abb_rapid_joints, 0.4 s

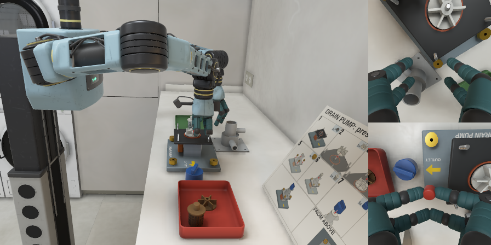R joints 104 31 -111 99 100 -75 -26, 469 -102 121, 0 -1 -100, 0 100 -1, 10, tips 19 -13 108, 19 13 108, -19 5 107, -19 -5 107. L joints 92 21 -95 79 93 -86 22, 521 63 129, -1 0 -100, -81 59 1, 52, tips 19 34 131, 19 -34 131, -19 -34 131, -19 34 131. Torso joints 803. Base. Camera 377 -920 463, 4 94 -34, 100 -3 4
T_ROB_R: MoveAbsJ [104.4,31.0,-110.9,99.1,100.1,-75.4,-25.6], vmax, fine, tool0;
T_ROB_R: g_MoveTo 9.7;
T_ROB_R: Set_thumb [18.6,-13.1,107.7];
T_ROB_R: Set_index [18.6,12.7,107.7];
T_ROB_R: Set_middle [-18.6,5.3,107.0];
T_ROB_R: Set_ring [-18.6,-5.2,107.0];
T_ROB_L: MoveAbsJ [92.0,20.7,-95.1,79.3,92.9,-86.1,22.5], vmax, fine, tool0;
T_ROB_L: g_MoveTo 52.2;
T_ROB_L: Set_thumb [18.5,34.4,131.2];
T_ROB_L: Set_index [18.6,-34.0,131.0];
T_ROB_L: Set_middle [-18.6,-33.9,131.1];
T_ROB_L: Set_ring [-18.6,33.9,131.3];
Set_torso [802.6];
Set_base [0.0,0.0,0.0];

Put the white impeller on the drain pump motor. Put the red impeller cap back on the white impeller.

T_ROB_R: MoveAbsJ [101.3,14.0,-108.1,87.8,101.6,-75.2,-19.7], vmax, fine, tool0;
T_ROB_R: g_MoveTo 0.0;
T_ROB_R: Set_thumb [18.6,-6.7,103.6];
T_ROB_R: Set_index [18.6,2.9,100.7];
T_ROB_R: Set_middle [-18.6,-3.0,100.1];
T_ROB_R: Set_ring [-18.6,3.0,100.1];
T_ROB_L: MoveAbsJ [89.8,13.4,-94.2,51.1,92.4,-86.5,-45.0], vmax, fine, tool0;
T_ROB_L: g_MoveTo 52.3;
T_ROB_L: Set_thumb [18.5,34.6,131.0];
T_ROB_L: Set_index [18.6,-34.6,131.5];
T_ROB_L: Set_middle [-18.6,-33.6,131.2];
Set_base [0.0,0.1,0.0];
